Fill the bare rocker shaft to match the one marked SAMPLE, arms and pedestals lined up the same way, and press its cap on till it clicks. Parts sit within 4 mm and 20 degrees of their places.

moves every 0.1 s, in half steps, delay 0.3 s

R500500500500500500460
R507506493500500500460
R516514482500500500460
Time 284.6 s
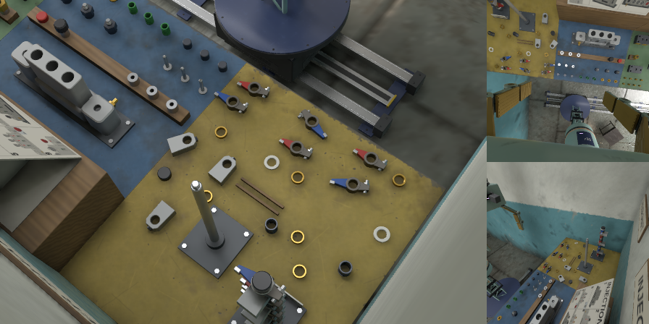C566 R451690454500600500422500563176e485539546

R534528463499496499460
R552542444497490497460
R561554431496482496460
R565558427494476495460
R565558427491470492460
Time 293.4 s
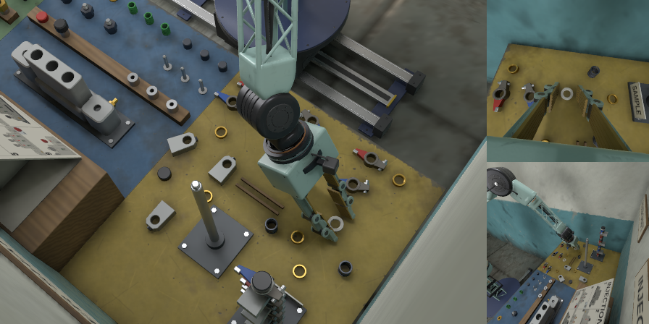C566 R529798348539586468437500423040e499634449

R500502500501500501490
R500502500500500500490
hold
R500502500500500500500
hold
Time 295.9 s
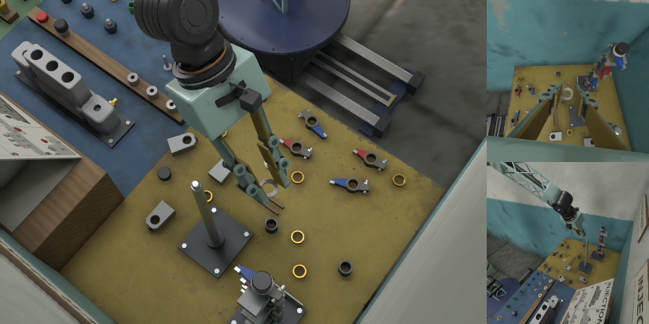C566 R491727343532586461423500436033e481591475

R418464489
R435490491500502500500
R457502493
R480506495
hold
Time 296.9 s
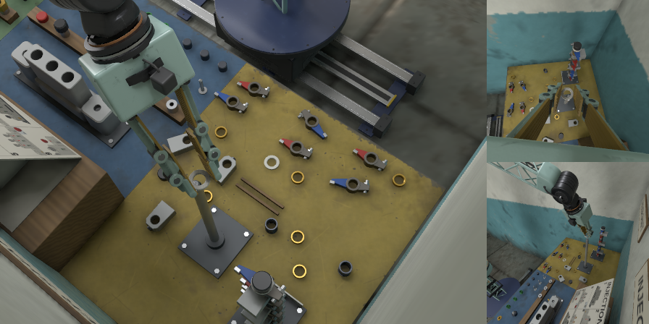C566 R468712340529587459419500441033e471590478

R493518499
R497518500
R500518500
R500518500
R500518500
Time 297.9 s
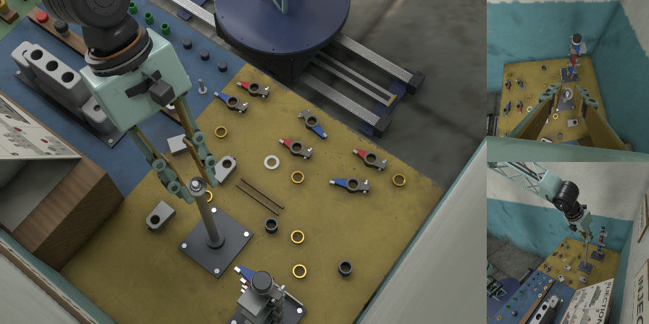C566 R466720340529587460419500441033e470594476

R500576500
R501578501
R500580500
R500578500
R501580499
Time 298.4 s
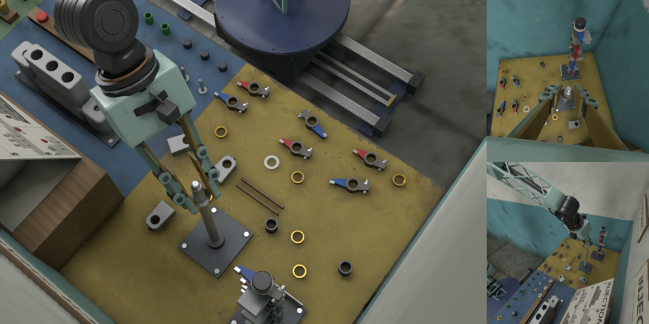C566 R466738340529587460419500441033e468602470

R500582500
R501576501
R501580501
R501576501
R500578500
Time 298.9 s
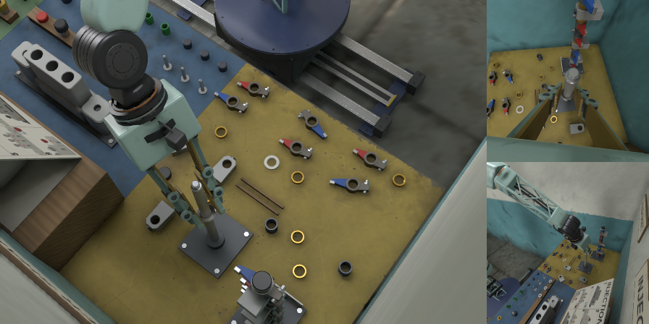C566 R466759340530587460419501441033e466613464

R500582500
R500578500497502500500
R501576501
R501570501
R500558500
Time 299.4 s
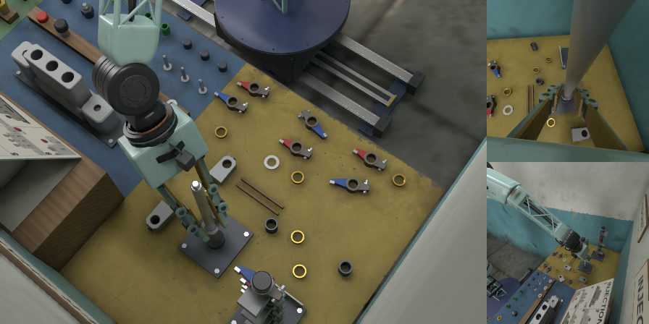C566 R466776340530587460419501441033e464626458

R500542500
R500526500500500500516
R500510500
R501504499
hold
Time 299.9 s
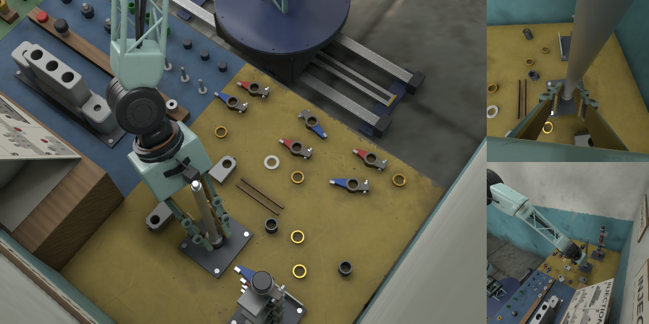C566 R466791340530586459419500441032e463635455

hold
hold
hold
R491490513
R480480528
R464460551
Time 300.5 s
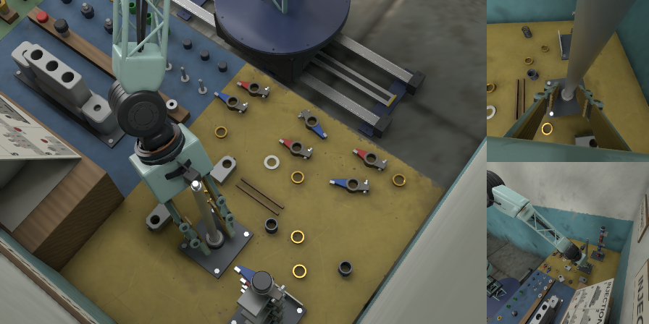C566 R466792340530586459419500441048e463635454

R459452568501500501497
R485452584503496500500
R526462587503494500500
R566480578503492500500
R587488570503492500500
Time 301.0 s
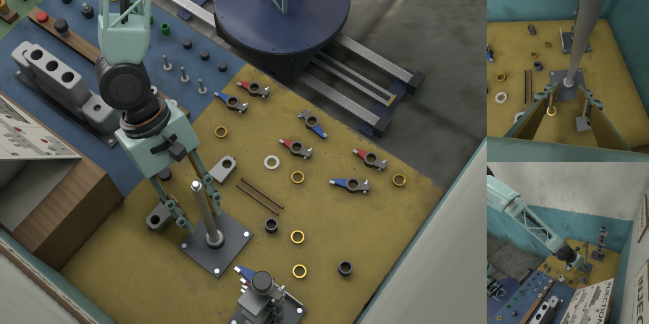C566 R459783354529586458419499441048e459621462

R599496564506490500500
R600496566506490500500
R601496564504490498500
R600496566504490498500
R601498564504490498500
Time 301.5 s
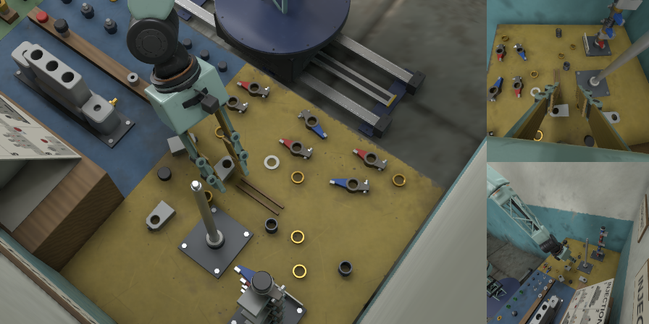C566 R479779372531586460423498437045e470607467

R599500564503490497500
R590514559503492497500
R574528550503494497500
R549536532
R525532515503496497500
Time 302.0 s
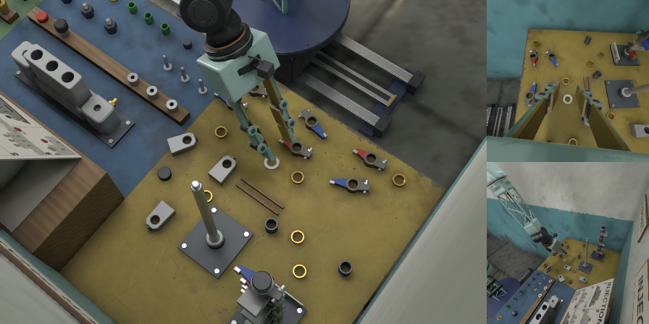C566 R503779388533586462427498432045e483599469

R507518504
R501508501
hold
hold
R500508500
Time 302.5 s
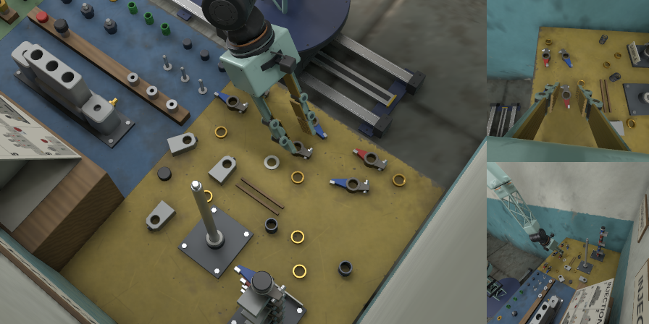C566 R510785392535587464428500431045e487603466

R500516500
R500532500
R500540500
R499542499
R499538499
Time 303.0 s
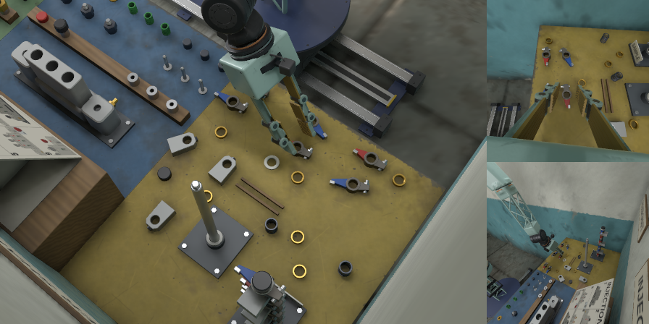C566 R510789392535587464428500430045e486605464

R499528499
R500518500
R500508500
hold
hold
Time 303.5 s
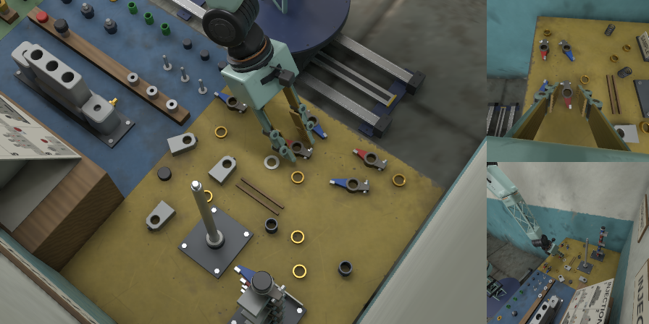C566 R510797392535587464428500430046e485613460

R500500500500500500478
hold
hold
hold
hold
hold
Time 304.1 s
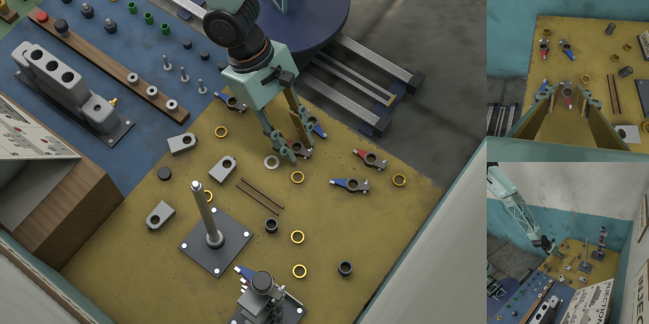C566 R510798392535586464428500430031e486613460

R500500500500500500492
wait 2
R500482500
R499460499
R494428495
R487408488
R475400474
R466402460
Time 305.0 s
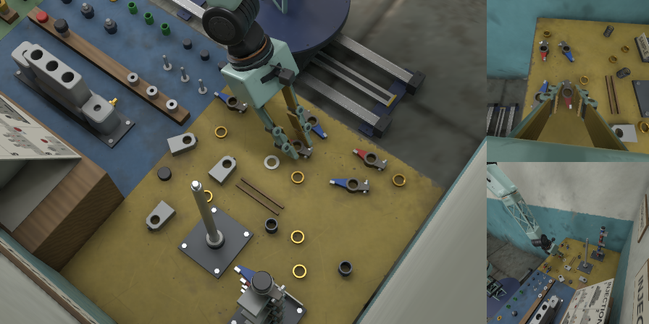C566 R510792392535586464428500430030e486607464

R460406449501502499500
R457408449
R454406446
R454410446497502500500
R456410448
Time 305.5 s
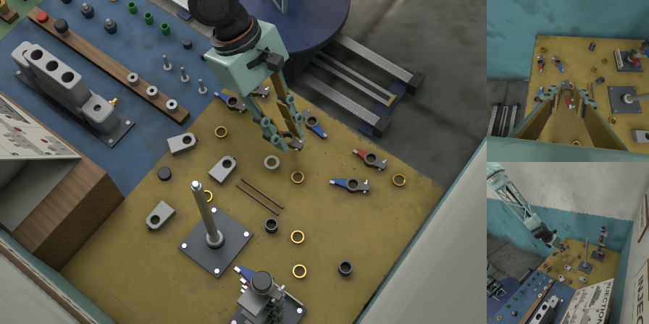C566 R502768383535587465428501431030e483592474

R456410448497502500500
R456408448
R456408448499502499500
R456410448499504499500
R457410446
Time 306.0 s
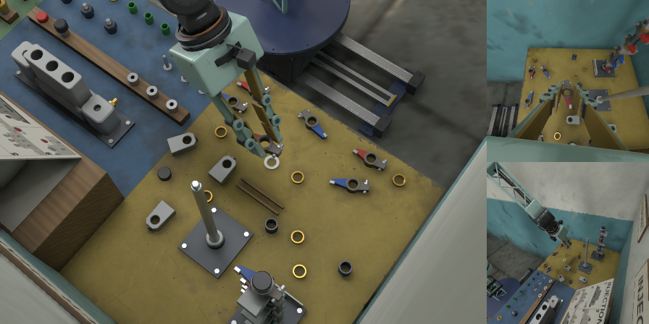C566 R490745370534587464427500432030e478586480

R456408448497502500500
R456412448
R454426446497502500500
R457444446
R464468456
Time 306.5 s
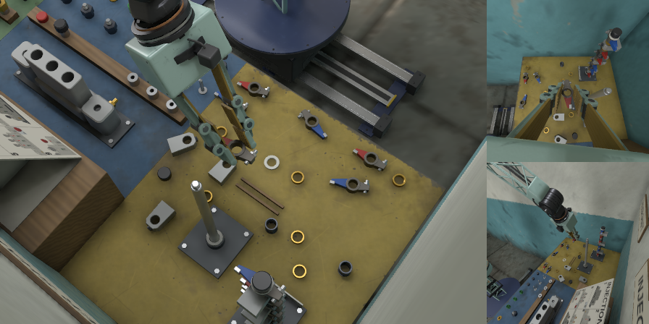C566 R479721356534587464426501433030e474584483

R475486468
R488498483
hold
R500498500
hold
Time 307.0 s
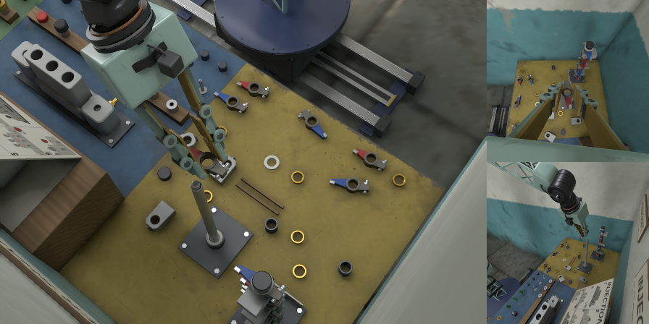C566 R470711346534587464426501433030e471589480

hold
R494500495
R487502485
R479508475
R479516472
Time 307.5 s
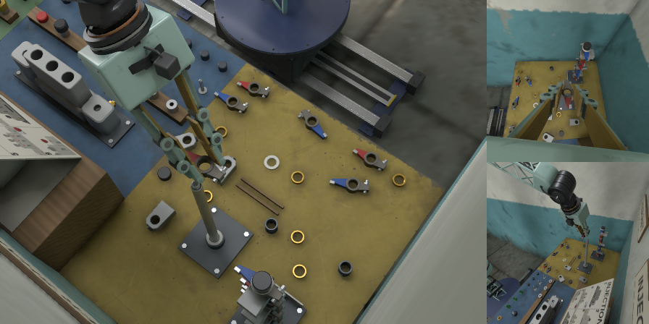C566 R469711345533587463425500433030e471588480

R485524481
R494528492
R499534499
R499538501499502501500
R499552501
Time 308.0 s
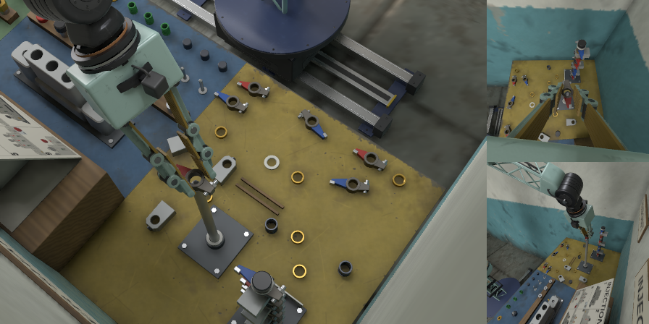C566 R466716340534587463426501433030e468595475

R500570500
R500594497
R500604500
R500606500
R501608499
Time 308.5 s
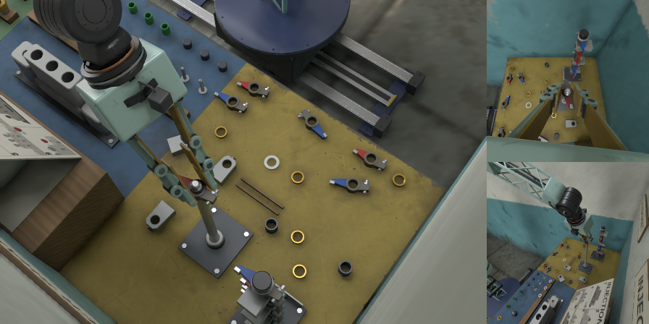C566 R465732340533587463425500433030e467602471

R500612500
R500610500
R500608500
R500606500
R500600500
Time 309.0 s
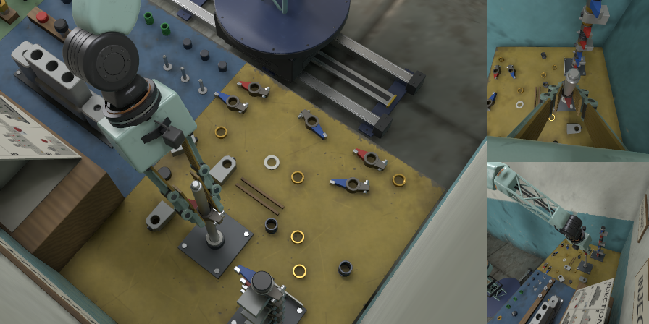C566 R466760340534587463425501433030e464616463

R499590501
R500572500
R499556501
R500538500
R499524501500500500514
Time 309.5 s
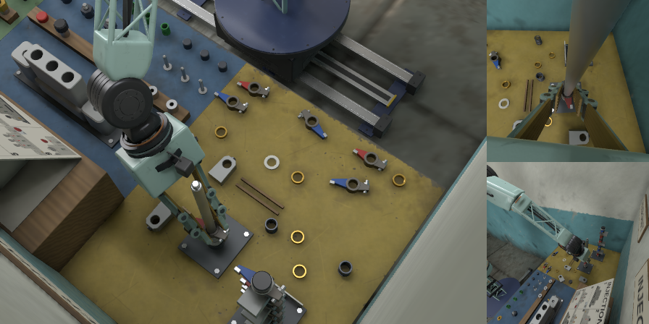C566 R466782340533587463425500433029e462632456

R500512500
hold
hold
hold
hold
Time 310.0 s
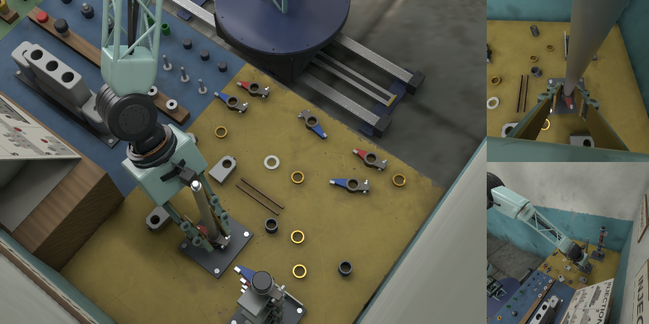C566 R465790340534587463425500433044e462636454

R489490512
R478478526
R459460547
R454452564
R486456574
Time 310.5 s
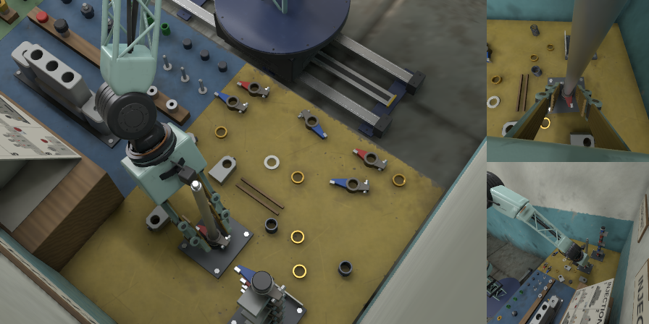C566 R464788343533587463425500434044e460633456

R534470575503496500500
R577492564504494501500
R598504553504494501500
R609506544503494500500
R613508543504494498500
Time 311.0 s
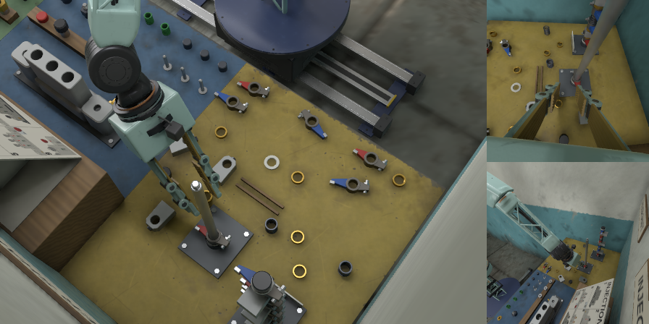C566 R465780360533586462426499433044e460616464

R615504538504492498500
R613506534503492500500
R613504529503492500500
R614502524501494499500
R614500519503494497500
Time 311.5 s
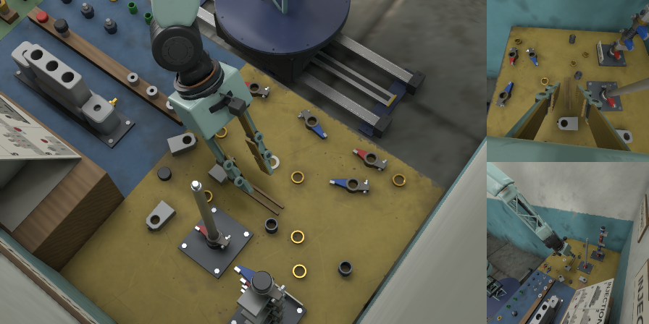C566 R493781370534587464429499430044e477609464

R615500514501494499500
R615498509501494499500
R616496504501494499500
R615494497501494499500
R614494495500494497500
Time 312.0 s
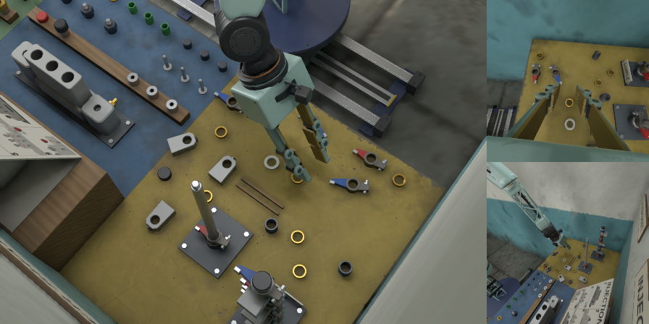C566 R522781374536587466432499427044e496606463

R614494492499494499500
R611498489499494499500
R603510489
R586524490500496497500
R555532494
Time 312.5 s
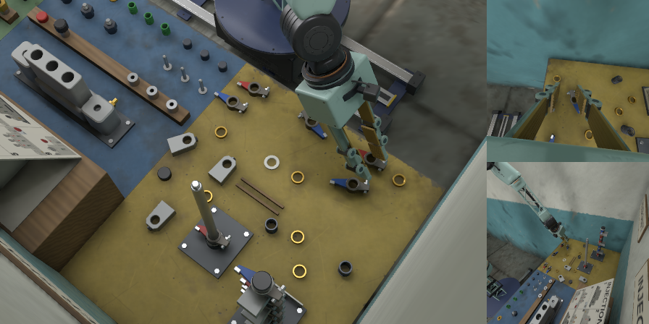C566 R551780373537587468436499424044e515607463

R524530495
R504516498
hold
hold
hold
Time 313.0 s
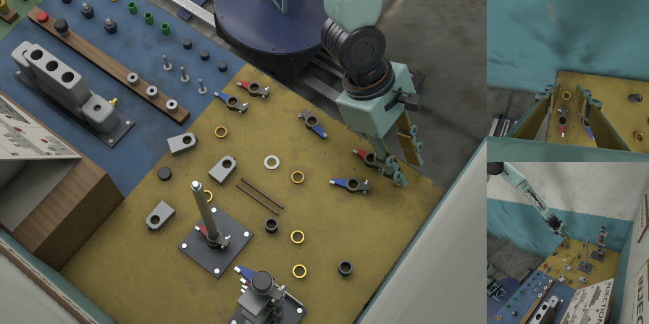C566 R564786371538587469437500422044e523613460

R499508499
R500518500
R501532499
R501542499
R500544497
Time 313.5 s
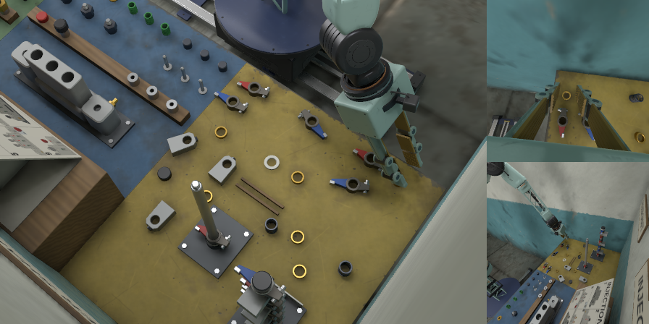C566 R564788371539587469437500422044e523614459

R499540499
R500526500
R500518500
hold
hold
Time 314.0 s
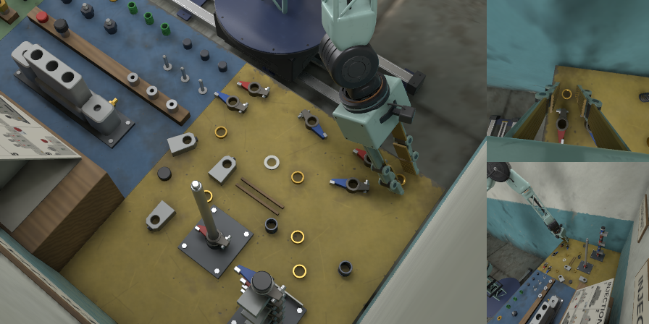C566 R564797371539587469437500422044e524622456

hold
R500500500500500500473
hold
hold
hold
hold
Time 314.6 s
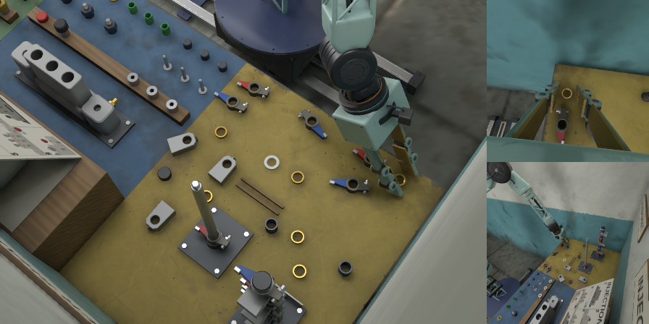C566 R564798371539587468437500422037e524622455

hold
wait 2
R500482500
R500460500
R497424497
R494404492
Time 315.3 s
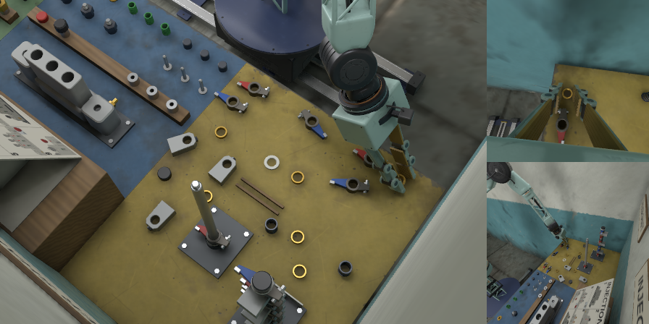C566 R564797371539586468437500422027e524622456

R485392478501502501500
R477396463501506501500
R465410443501516499500
R457424432501526499500
R452440425500534500500
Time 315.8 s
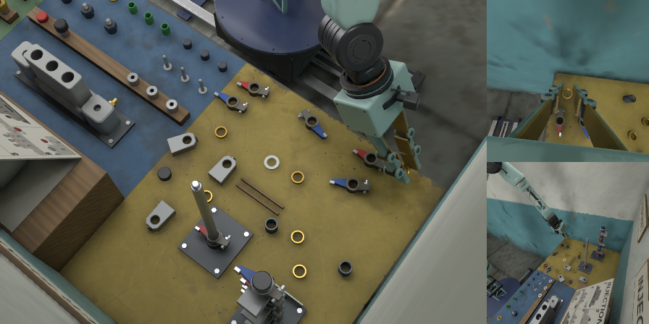C566 R562777368538586467436499423027e521606464

R452452425499538501500
R452458431496538502500
R451458438496536502500
R453460448496532502500
R452462452497532503500
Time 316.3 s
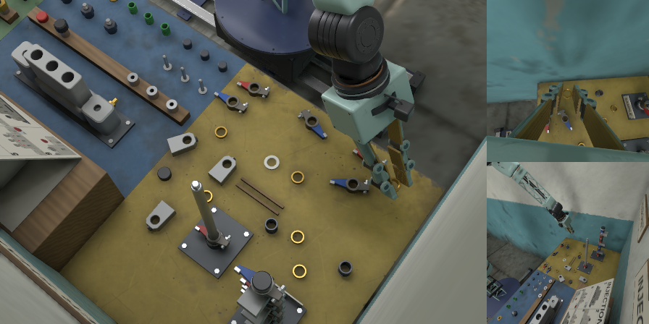C566 R549759349528587460417501444027e518602466

R449462461499530501500
R449460466499530501500
R445460474499530501500
R444460475497530503500
R438458481497530503500
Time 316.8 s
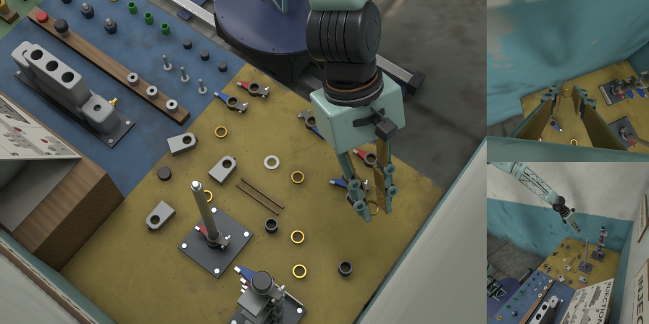C566 R538750339518587454406501466027e515599467

R436456487499532501500
R433454492500534503500
R429450497500536503500
R422448504500538503500
R417446510500540503500
